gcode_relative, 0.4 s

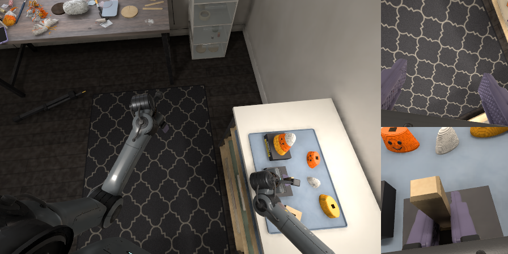R 453 -322 74, 38 -65 -66, -86 -51 0, 19. L 433 302 119, 8 -4 -100, -16 -99 3, 94. Base. Camera 210 24 900, 33 16 -93, 43 -90 0

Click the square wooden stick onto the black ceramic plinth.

T1 G91 G1 X-0.1 Y0.0 Z2.5 A0.0 B0.0 C0.0 S39.2
